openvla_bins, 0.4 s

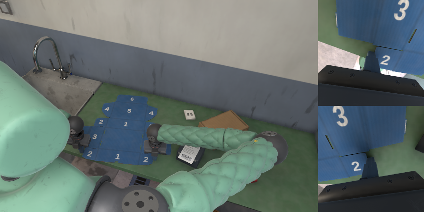R -23 275 1292, -4 72 70, 100 6 -1, 0. L -413 239 1305, -5 72 70, 99 12 -6, 0. Base. Camera 1111, 4 -72 -70

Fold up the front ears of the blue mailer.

128 125 125 149 129 128 0 128 126 125 148 130 127 0 128 128 128
